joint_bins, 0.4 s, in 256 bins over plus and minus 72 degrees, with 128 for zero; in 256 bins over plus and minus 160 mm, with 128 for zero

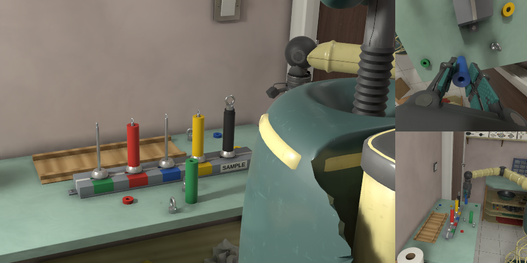R joints 96 59 86 106 93 90 -13, 720 -327 93, 0 0 -100, 87 -50 0, 28. Torso joints 544. Base. Camera -543 507 709, 85 -37 -38, -39 -92 2

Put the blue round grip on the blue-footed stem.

134 122 131 133 134 133 139 0 130 128 128 128
